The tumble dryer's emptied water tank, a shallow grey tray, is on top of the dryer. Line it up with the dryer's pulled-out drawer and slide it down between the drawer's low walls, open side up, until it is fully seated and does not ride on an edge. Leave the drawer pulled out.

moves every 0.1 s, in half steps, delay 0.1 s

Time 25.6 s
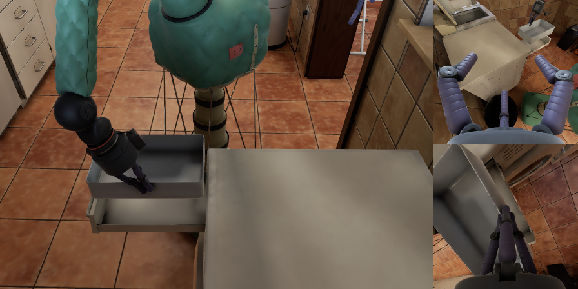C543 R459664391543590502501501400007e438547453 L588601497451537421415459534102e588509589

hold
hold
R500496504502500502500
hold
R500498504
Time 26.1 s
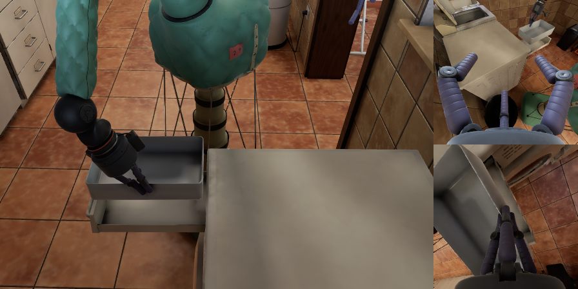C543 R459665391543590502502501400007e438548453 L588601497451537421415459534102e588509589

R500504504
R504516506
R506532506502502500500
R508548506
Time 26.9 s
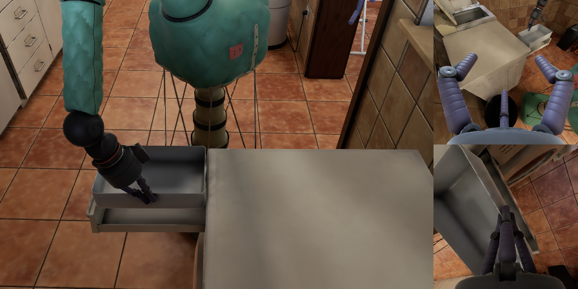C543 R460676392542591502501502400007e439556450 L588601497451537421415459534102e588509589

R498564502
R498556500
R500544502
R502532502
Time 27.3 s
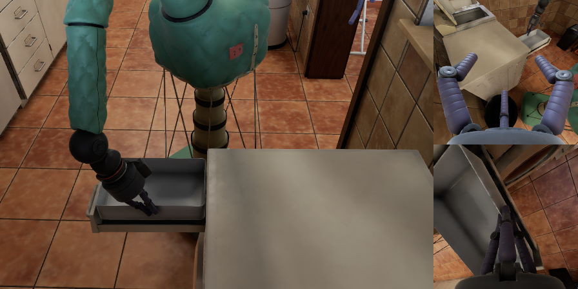C543 R460686392542591502501502400007e439565448 L588601497451537421415459534102e588509589

R506522504
R506514504
R506508504
R504504504
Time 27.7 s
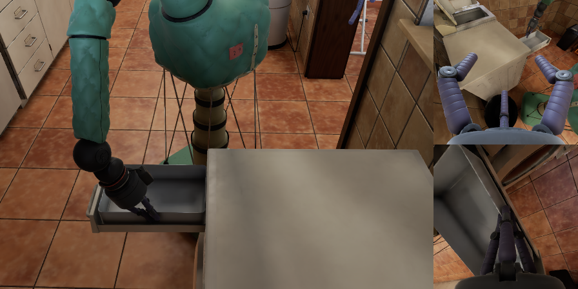C543 R461693392542591502501502400007e439570447 L588601497451537421415459534102e588509589

hold
hold
R500500504500500500513
hold
hold
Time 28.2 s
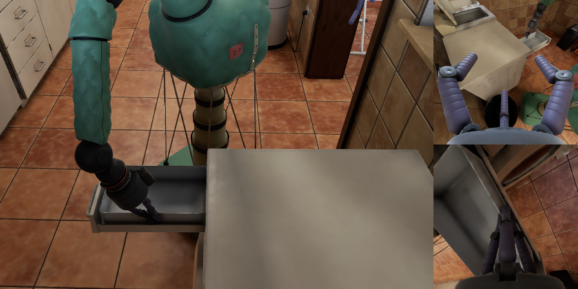C543 R461693392542591502501502400007e439571447 L588601497451537421415459534102e588509589

hold
hold
hold
hold
hold
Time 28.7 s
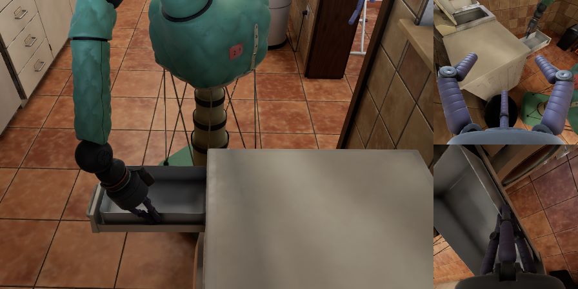C543 R461694392542591502501502400016e439571447 L588601497451537421415459534102e588509589

hold
R496488502
R492478502500500500540
R482458501500500500540
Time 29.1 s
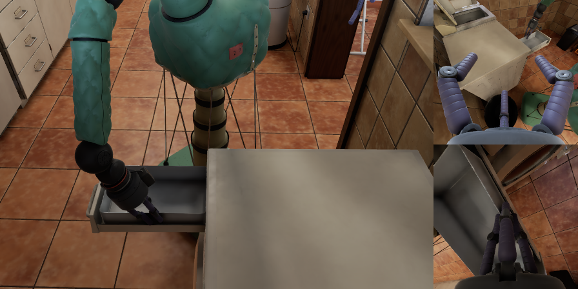C543 R461693392542591502501502400022e439571447 L588601497451537421415459534102e588509589

R472436502500500500540
R462412500500500500540
R454392501500498500540
R452390501500498500540
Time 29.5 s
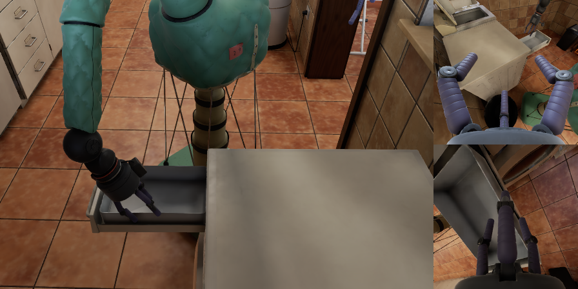C543 R456683392542591502501502400065e437564448 L588601497451537421415459534102e588509589

R454398501500500500530
R464422502
R476444501
R488466503
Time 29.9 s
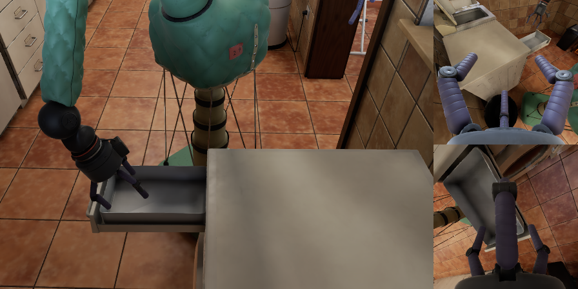C543 R449668391542591502501502400102e434552452 L588601497451537421415459534102e588509589

hold
hold
hold
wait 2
R500496502
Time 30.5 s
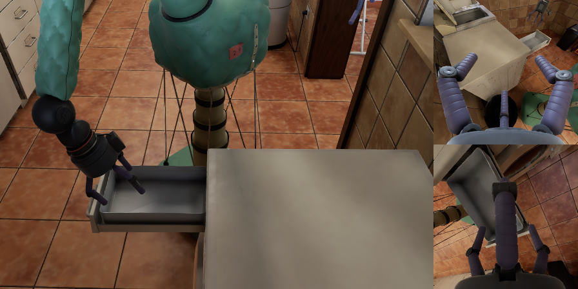C543 R448665391542591502501502400102e434550453 L588601497451537421415459534102e588509589

hold
R502496504
hold
hold
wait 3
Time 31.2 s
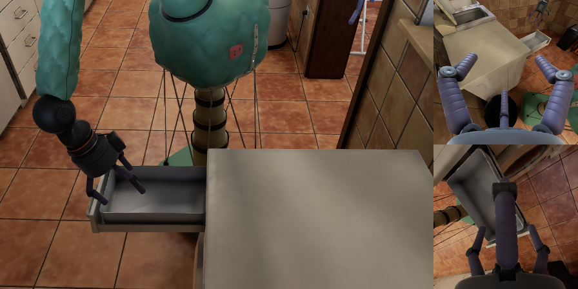C543 R448665391542591502501502400102e434550453 L588601497451537421415459534102e588509589

hold
hold
hold
hold
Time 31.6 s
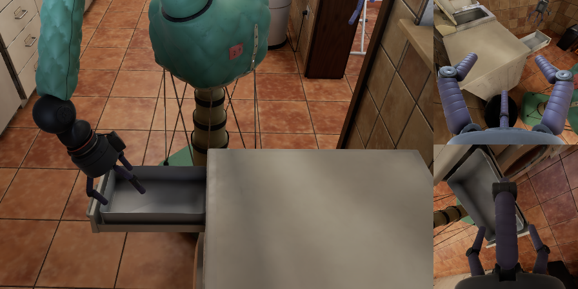C543 R448665391542591502501502400102e434550453 L588601497451537421415459534102e588509589

hold
hold
hold
hold
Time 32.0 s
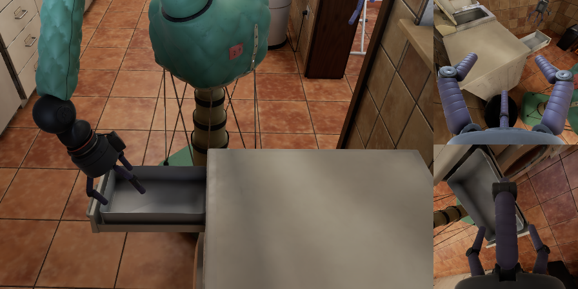C543 R448665391542591502501502400102e434550453 L588601497451537421415459534102e588509589

done
